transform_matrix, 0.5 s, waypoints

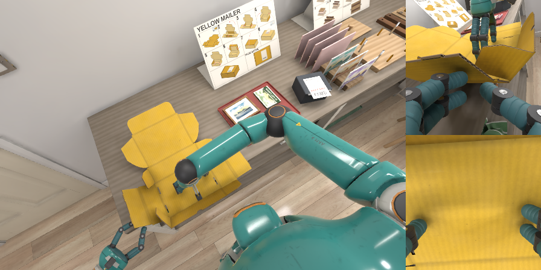R 404 78 820, 16 1 -99, 1 100 2, 100, tips 0 -59 146, 12 58 146, -12 58 147. L 339 312 870, 44 -88 -19, -86 -35 -38, 13, tips 0 15 145, 12 -14 146, -12 -14 146. Base. Camera 158 70 1609, 45 -15 -88, -48 -87 -11
right matrix: -0.987 0.013 0.163 0.404 0.015 1.000 0.013 0.078 -0.163 0.016 -0.987 0.820; gripper: 0.100; thumb: 0.000 -0.059 0.146; index: 0.012 0.058 0.146; middle: -0.012 0.058 0.147
left matrix: -0.265 -0.858 0.439 0.339 -0.328 -0.348 -0.878 0.312 0.907 -0.377 -0.189 0.870; gripper: 0.013; thumb: 0.000 0.015 0.145; index: 0.012 -0.014 0.146; middle: -0.012 -0.014 0.146
base: 0.000 0.000 0.000

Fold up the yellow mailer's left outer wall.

right matrix: -0.987 0.013 0.162 0.404 0.008 1.000 -0.030 0.075 -0.163 -0.029 -0.986 0.810; gripper: 0.085; index: 0.012 0.050 0.149
left matrix: -0.069 -0.972 0.223 0.357 -0.465 -0.166 -0.869 0.209 0.882 -0.164 -0.441 0.879; gripper: 0.014; thumb: 0.000 0.016 0.145; index: 0.012 -0.015 0.147; middle: -0.012 -0.015 0.146
